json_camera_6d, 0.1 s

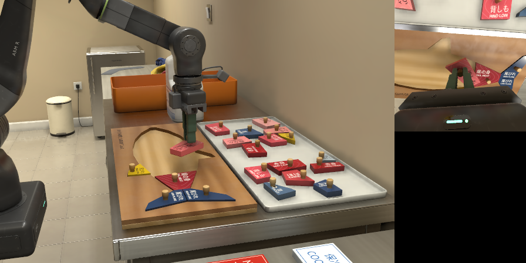R -19 12 1046, 2 95 30, 37 27 -89, 13. Base. Camera 417, -2 -95 -30
{"arm": {"position": [-0.019, 0.012, 1.046], "rotation": [0.930, -0.130, 0.345, 0.368, 0.273, -0.889], "gripper": 0.013}, "base": [0.000, 0.000, 0.000]}

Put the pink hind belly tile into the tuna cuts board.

{"arm": {"position": [-0.040, 0.013, 1.042], "rotation": [0.759, -0.204, 0.618, 0.650, 0.211, -0.730], "gripper": 0.000}, "base": [0.000, 0.000, 0.000]}
